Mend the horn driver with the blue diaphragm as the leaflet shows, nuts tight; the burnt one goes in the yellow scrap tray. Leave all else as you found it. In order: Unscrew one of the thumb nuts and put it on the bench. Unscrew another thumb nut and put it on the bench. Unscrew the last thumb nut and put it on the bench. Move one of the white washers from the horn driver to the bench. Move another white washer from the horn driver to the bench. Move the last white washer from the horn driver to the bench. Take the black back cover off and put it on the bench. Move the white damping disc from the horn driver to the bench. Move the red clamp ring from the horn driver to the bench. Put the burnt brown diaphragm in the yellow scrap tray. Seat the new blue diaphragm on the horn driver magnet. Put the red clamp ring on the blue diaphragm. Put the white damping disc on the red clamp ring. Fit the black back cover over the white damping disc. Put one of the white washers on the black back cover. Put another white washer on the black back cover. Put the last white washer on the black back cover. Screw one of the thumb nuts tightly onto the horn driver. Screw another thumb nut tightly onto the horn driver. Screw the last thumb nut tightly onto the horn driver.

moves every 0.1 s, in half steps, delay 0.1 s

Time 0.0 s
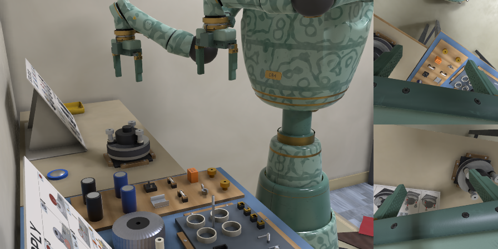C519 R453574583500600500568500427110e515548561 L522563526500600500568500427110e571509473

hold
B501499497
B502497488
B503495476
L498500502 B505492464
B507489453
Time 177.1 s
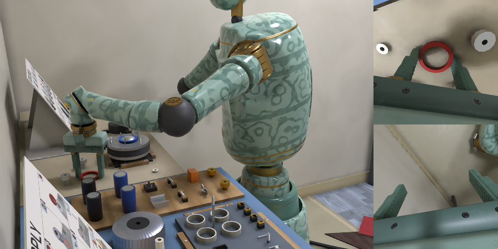C519 R564650722501600500500500400110e502609687 L431629508500600500401500514057e496576476

L502456500
L504432506
L511418516
L524418535
L536430550
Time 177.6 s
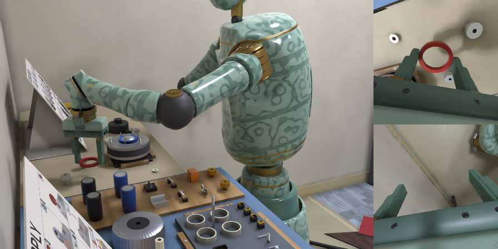C519 R564650722501600500500500400110e502609687 L432614511499600500401499514057e495567475

L547450566
L555468574
L558482580500500498500
L558490580
L553496576
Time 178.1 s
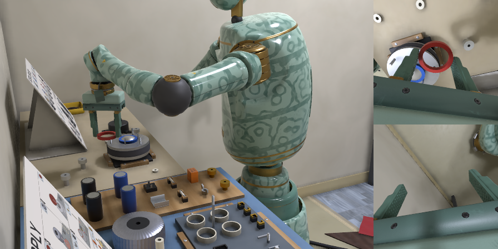C519 R564650722501600500500500400110e502609687 L445604529499600499401499513057e492561476

L547498566
L536508548e483506521
L523514533
L513512517
hold
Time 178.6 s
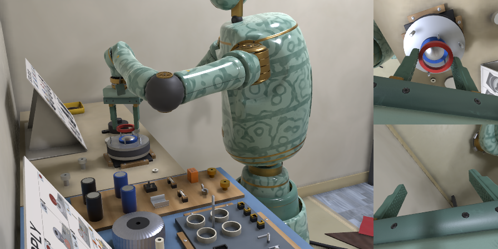C519 R564650722501600500500500400110e502609687 L454605542500600500401500513057e489562480

hold
hold
L500504498
L498510498500502500500
L498516498
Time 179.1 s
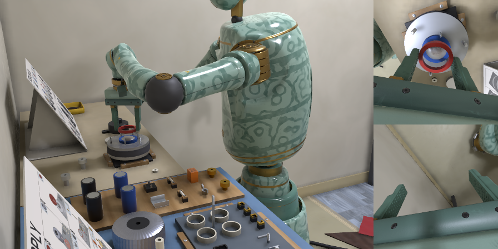C519 R564650722501600500500500400110e502609687 L454607542500600500401500514057e489563480

L500518500
L502520500
L502518500
L502516500
L500512500
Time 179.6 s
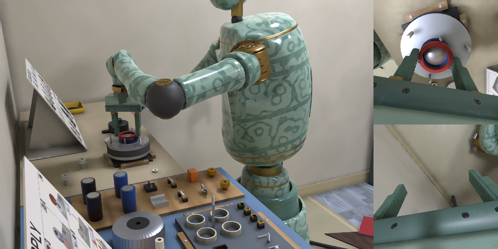C519 R564650722501600500500500400110e502609687 L454612542500600500401500514057e489565480

L500506500
hold
L502502500
hold
L502502500500500500519
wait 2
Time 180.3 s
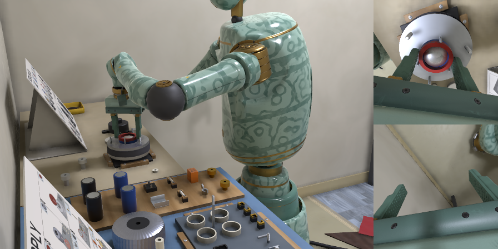C519 R564650722501600500500500400110e502609687 L454613542500600500401500514076e490567480

hold
L500496500
L500478500
L498458506
L483454533500510500500
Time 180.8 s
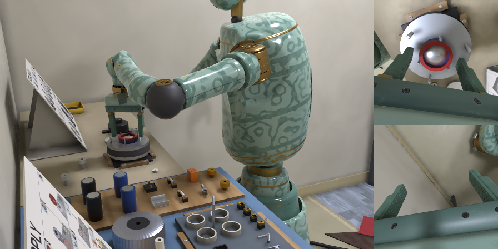C519 R564650722501600500500500400110e502609687 L454609543500600500401500514076e489564480

L465464564498518500500
L454484588500522500500
L450500596500524500500
L450514596500524500500e452524600
L452526592500524502500
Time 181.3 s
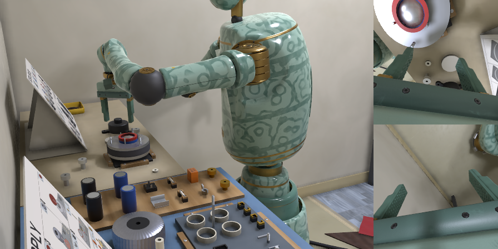C519 R564650722501600500500500400110e502609687 L443605564501600499406501533076e476563502

L459544578502524502500
L469554559502524502500
L482558537502524502500
L491552518502522502500
L496532506500514502500
